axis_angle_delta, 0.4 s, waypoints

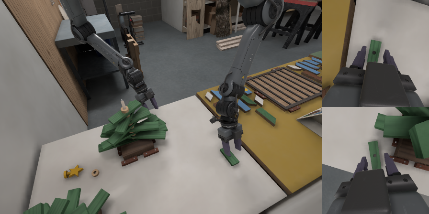R 80 72 95, 21 45 -87, 91 -42 0, 52. L 201 509 66, 37 33 -87, 67 -74 0, 52. Base. Camera 610 333 696, -66 -26 -70, -31 95 -6

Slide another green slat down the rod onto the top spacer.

right position: 0.1 1.9 -3.6; rotation: 0.95 -0.26 -0.18 2.4
left position: 0.0 0.0 0.0
base: 0.0 0.0 0.0
